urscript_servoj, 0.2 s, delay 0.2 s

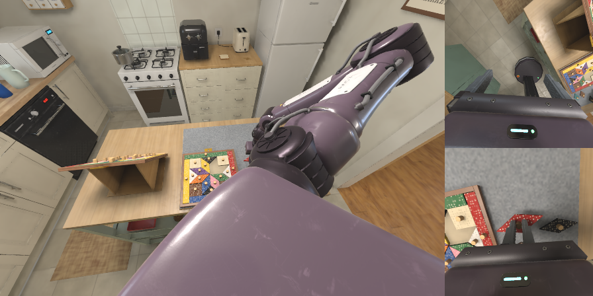R joints 44 116 -98 122 -32 -15 -34, 192 -516 86, 9 -15 -98, -83 -55 0, 13. L joints 146 27 -137 89 -78 48 137, 511 222 451, 0 0 -100, 0 -100 0, 110. Torso joints 915. Base. Head -57 52. Camera 95 -65 719, 33 -51 -79, -84 -54 0
servoj([0.7735, 2.0193, -1.7112, 2.1219, -0.5529, -0.2691, -0.5899]) # right
rq_move(226) # right
servoj([2.5556, 0.4698, -2.3898, 1.5607, -1.3603, 0.8397, 2.3848]) # left
rq_move(0) # left
set_torso([0.915])
set_base([0.000, 0.000, 0.0000])
set_head([-0.9949, 0.9128])

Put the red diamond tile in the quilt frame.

servoj([0.8040, 1.7630, -1.5355, 2.1763, -0.8053, -0.4261, -0.4417]) # right
rq_move(237) # right
servoj([2.5577, 0.4722, -2.3889, 1.5642, -1.3609, 0.8390, 2.3858]) # left
set_base([0.000, 0.000, -0.0003])
